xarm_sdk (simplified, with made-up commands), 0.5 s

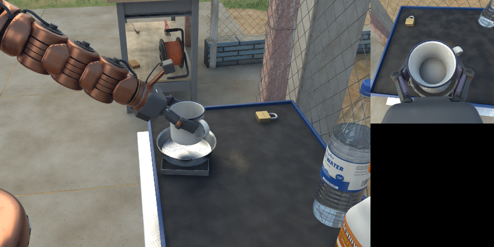R 595 195 1074, 82 9 -56, 11 -99 1, 81. Camera 476 -572 1578, 12 82 -56, 99 -14 0
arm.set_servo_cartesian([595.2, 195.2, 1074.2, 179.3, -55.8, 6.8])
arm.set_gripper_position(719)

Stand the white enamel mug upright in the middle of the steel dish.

arm.set_servo_cartesian([594.4, 197.1, 1057.8, 179.5, -55.5, 6.8])
arm.set_gripper_position(634)
